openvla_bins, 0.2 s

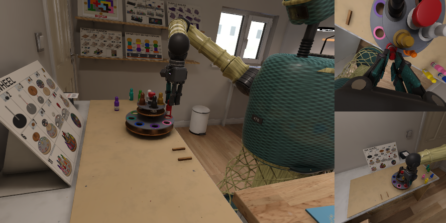R 24 -49 822, -9 92 38, -50 -37 78, 16. Camera 1282, 9 -92 -38

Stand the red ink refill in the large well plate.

127 138 131 128 128 128 20
